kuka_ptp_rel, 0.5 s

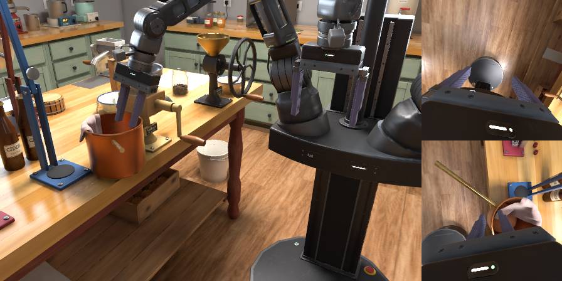R joints -7 4 -38 102 -20 45 -33, 467 -517 1053, 28 -19 -94, 13 -96 23, 34. L joints -70 19 -34 97 -6 79 38, 391 -16 1145, 0 0 -100, 0 -100 0, 110. Torso joints 583. Camera 1106 127 1427, -77 -45 -45, -51 86 0

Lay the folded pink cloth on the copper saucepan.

R: PTP_REL {A1 14.45, A2 16.26, A3 -2.25, A4 -24.74, A5 17.56, A6 12.08, A7 -36.27}
R: GRIP(36.2)
L: PTP_REL {A1 -0.02, A2 -0.02, A3 0.01, A4 -0.05, A5 -0.01, A6 0.07, A7 0.02}
